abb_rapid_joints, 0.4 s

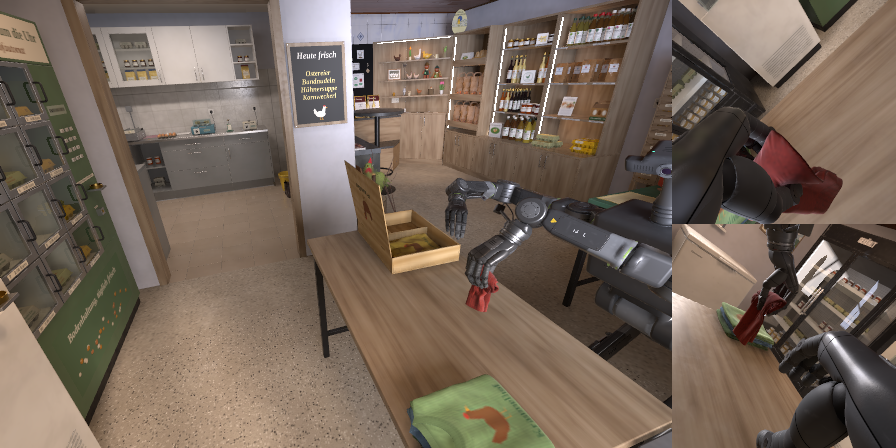R joints 96 89 -73 102 143 -53 -54, 478 -337 1003, 30 43 -85, 48 70 53, 62, tips 15 8 124, 21 85 125, 4 85 125, -12 86 121, -28 88 109. L joints 118 4 -85 70 72 -82 60, 604 -74 1013, 1 0 -100, -99 13 -1, 12, tips 16 -32 124, 21 -58 125, 4 -60 125, -12 -55 122, -28 -56 109. Torso joints 173. Base. Camera 1169 528 1543, -23 -88 -42, -96 28 -6
T_ROB_R: MoveAbsJ [96.0,88.6,-72.6,101.8,143.4,-53.3,-54.3], vmax, fine, tool0;
T_ROB_R: g_MoveTo 62.2;
T_ROB_R: Set_thumb [14.7,8.1,124.3];
T_ROB_R: Set_index [20.9,85.2,125.3];
T_ROB_R: Set_middle [4.5,85.3,124.9];
T_ROB_R: Set_ring [-12.4,85.7,121.5];
T_ROB_R: Set_little [-27.8,88.1,109.5];
T_ROB_L: MoveAbsJ [117.6,3.9,-84.8,70.4,71.9,-82.4,60.1], vmax, fine, tool0;
T_ROB_L: g_MoveTo 12.3;
T_ROB_L: Set_thumb [15.9,-31.9,123.6];
T_ROB_L: Set_index [21.4,-58.2,124.9];
T_ROB_L: Set_middle [4.3,-60.2,124.7];
T_ROB_L: Set_ring [-12.4,-55.5,122.1];
T_ROB_L: Set_little [-28.1,-56.5,109.2];
Set_torso [173.1];
Set_base [0.0,0.0,0.0];

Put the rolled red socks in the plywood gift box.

T_ROB_R: MoveAbsJ [95.9,88.7,-72.7,101.6,143.7,-53.5,-54.7], vmax, fine, tool0;
T_ROB_R: g_MoveTo 62.1;
T_ROB_R: Set_thumb [15.1,7.3,124.2];
T_ROB_R: Set_index [21.0,84.4,125.5];
T_ROB_R: Set_ring [-12.3,85.6,122.0];
T_ROB_R: Set_little [-27.7,88.3,109.4];
T_ROB_L: MoveAbsJ [117.6,3.6,-84.8,70.2,71.9,-82.5,60.1], vmax, fine, tool0;
T_ROB_L: g_MoveTo 0.0;
T_ROB_L: Set_thumb [15.3,-35.3,122.8];
T_ROB_L: Set_index [21.3,-56.0,124.2];
T_ROB_L: Set_middle [4.3,-59.1,124.3];
T_ROB_L: Set_ring [-12.4,-55.1,122.0];
T_ROB_L: Set_little [-28.0,-56.9,109.2];
Set_base [-3.5,-20.4,0.0];
